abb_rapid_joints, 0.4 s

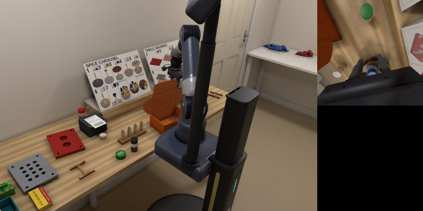R joints 40 43 77 -1 60 60, 443 -325 142, -1 0 -100, 99 -17 -1, 44. Torso joints 583. Base. Camera -522 916 902, 57 -65 -50, -73 -68 5
MoveAbsJ [40.1,43.5,77.1,-0.7,59.7,59.8], vmax, fine, tool0;
g_MoveTo 43.5;
Set_torso [582.9];
Set_base [0.0,0.0,0.0];

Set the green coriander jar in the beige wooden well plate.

MoveAbsJ [29.9,43.1,83.3,-0.5,53.8,79.5], vmax, fine, tool0;
